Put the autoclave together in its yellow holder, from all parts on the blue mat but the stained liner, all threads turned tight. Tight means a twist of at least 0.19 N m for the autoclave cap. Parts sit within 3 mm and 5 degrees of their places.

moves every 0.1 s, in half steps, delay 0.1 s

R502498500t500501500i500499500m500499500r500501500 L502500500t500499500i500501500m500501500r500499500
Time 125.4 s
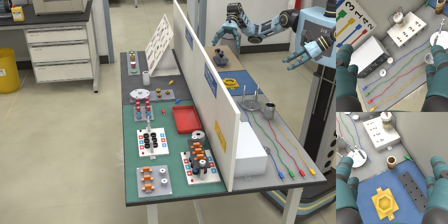C532 R578676702473564428406498534112t519434631i519566631m481566631r481434631e637691778 L630658596423564510542538582112t519566631i519434631m481434631r481566631e720677565

R501500484500502500500t500512500i500488500m500488500r500512500 L504506496502494500500t500488500i500512500m500512500r500488500
R501502460500504500500 L507518488506486500500
R501506428502508500500t500511500i500489500m500489500r500511500 L510532479510474499500t500489500i500511500m500511500r500489500
R505508402502512498500t500510499i500490499m500490499r500510499 L510544471512466497500t500489500i500511500m500511500r500489500
R516514387502514498500t500511500i500490500m500490500r500510500e446470476 L513552465514460497500t500489500i500511500m500511500r500489500
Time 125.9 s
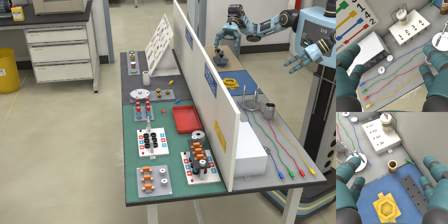C532 R578677691470565430407498538089t519448631i519553632m481553632r481447632e632687778 L631663593423564503531533589089t519552631i519447631m481447631r481553631e725679566

R530522384500514498500t500511500i500489500m500489500r500511500e445486454 L513554465516458497500t500489500i500511500m500511500r500489500
R546528387500514500500t500505500i500489500m500489500r500511500e454510443 L513554465516456497500t500490500i500511500m500511500r500489500
R562534394500514500500t500505500i500496500m500496500r500504500e463524435 L513554465516456497500t500496500i500504500m500504500r500496500
R573538401500514500500t500505500i500496500m500496500r500504500e469534424 L513554465516456497500t500496500i500504500m500504500r500496500
R579540407500514498500t500504500i500495500m500495500r500505500e476540416 L513554465516456497500t500499500
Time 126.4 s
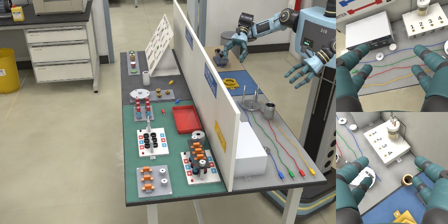C532 R587684667464567435412499548066t519460631i519541631m481541631r481459631e622688766 L633675584426566487501521598065t519540631i519459631m481459631r481541631e732682567

R583540410500514498500t500512499i500480498m500480498r500520498e483544409 L513556465516456497500t500493499i500511499m500511499r500489499
R585542412500512498500t500504499i500494499m500494499r500506499e491544403 L513556465516458497500t500499500i500501500m500501500r500499500
R586542414500512498500t500499500i500502500m500502500r500498500e499544398 L512554467516458497500t500492499i500512499m500512499r500488499
R586544416500512498500e501536398 L510554467516456497500t500502500i500498500m500498500r500502500
R588546422502514498500e493514407 L510554467516456497500
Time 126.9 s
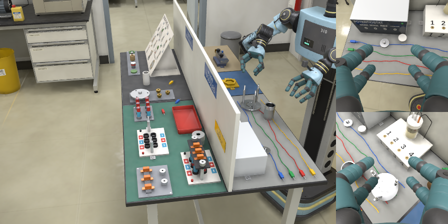C532 R603693650459568440417500556053t519465631i519534631m481534631r481466631e620696749 L635687577433570474472510596052t519534631i519466631m481466631r481534631e735685569

R591552430502514498500e484494419 L510554467514458497500
R596558445502512498500e477478430 L510544471512464499500
R601566459502512496500e465458433 L508534478510472499500t500501500
R602568475502512496500e457438431 L505520488506482498500
R597570491502512496500e459428429 L502510496
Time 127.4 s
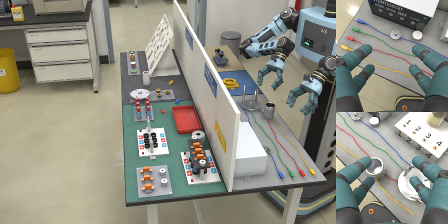C532 R626707635453570446425499566060t519462631i519538631m481538631r481462631e614692727 L637697569444574464446500584059t519538631i519463631m481463631r481537631e735690572

R582564500502508498500e471438434 L502502500500496500500
R562550506502506498500e486456445 L502500502
R540532507e495476464
R522514506e499488482
R508506505
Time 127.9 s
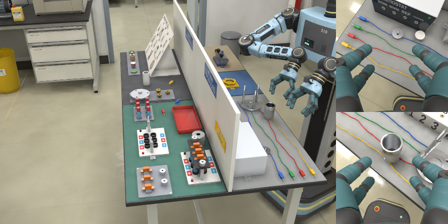C532 R639717635450570449428499569060t519462631i519538631m481538631r481462631e611684716 L637698569444574463445500583059t519538631i519463631m481463631r481537631e735690572

R502500502500500498500
hold
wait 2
R502500504
R504498504 L502496504
hold
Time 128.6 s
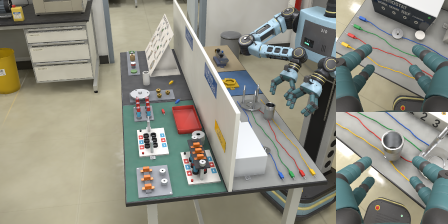C532 R639717635451571449428500569060t519462631i519538631m481538631r481462631e611684716 L637698569444574463445500583059t519538631i519463631m481463631r481537631e735690572

hold
L502498504
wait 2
R494500496506500494500t500501500i500499500m500499500r500501500e492484495
R485502489513500487500t500505499i500493499m500493499r500507499e487468491
R476504478522500479500t500501500i500499500m500499500r500501500e483454485
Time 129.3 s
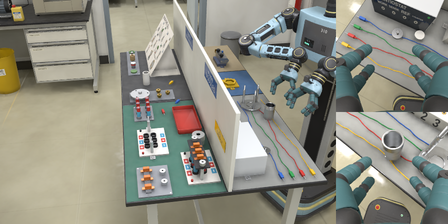C532 R639717635451571450428500569060t519462631i519538631m481538631r481462631e611683715 L637698569444574463445500583059t519538631i519463631m481463631r481537631e735690572

R470504472526500474500t500506499i500492499m500492499r500508499e485450479
R466504469528500472500t500499500i500501500m500501500r500499500e492460477
R464504469530502470500
R464504467530500470500
R464504467528500470500i500502500m500502500r500498500
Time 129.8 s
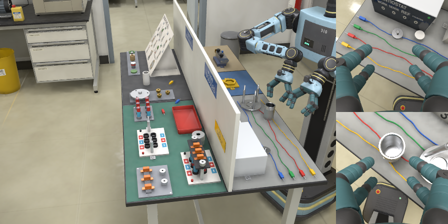C532 R632719628468589468428499570053t519465631i519534631m481534631r481466631e609674710 L637698569444574463445500583059t519538631i519463631m481463631r481537631e735690572

R466506469526500472500
R470510472524500474500m500501500r500499500
R478522478517500481500
R485532485
R490540493
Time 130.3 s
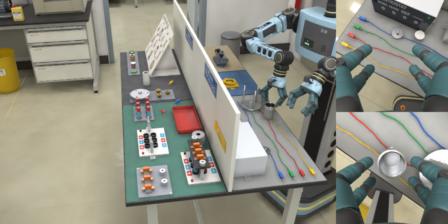C532 R626721622485598485428500569055t519464631i519535631m481536631r481464631e611672704 L637698569444574463445500583059t519538631i519463631m481463631r481537631e735690572

R492538497500500500500t500506500i500494500m500494500r500506500
R496526500t500512500i500488500m500488500r500512500
Rt500512500i500488500m500488500r500512500
R500504502t500512500i500488500m500488500r500512500
R500502502t500501500i500498500m500498500r500502500
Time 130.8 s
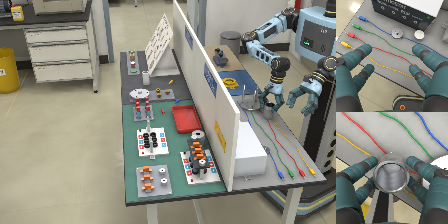C532 R624728621487598486428500569038t519474631i519527631m481527631r481472631e612675703 L637698569444574463445500583059t519538631i519463631m481463631r481537631e735690572

Rt500505498i500490497m500489497r500511497
R500504504t500510496i500482493m500480493r500520493
Rt500515494i500476490m500474490r500525490
Rt500512496i500480492m500478492r500522492
Rt500513496i500478492m500477491r500524491
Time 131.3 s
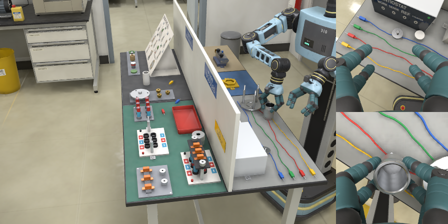C532 R624729621486598486428500569030t519477630i519523630m481524631r481475631e612675703 L637698569444574463445500583059t519538631i519463631m481463631r481537631e735690572

hold
hold
R504474502t499512496
R502446504
R500414506
R497394514500502500500
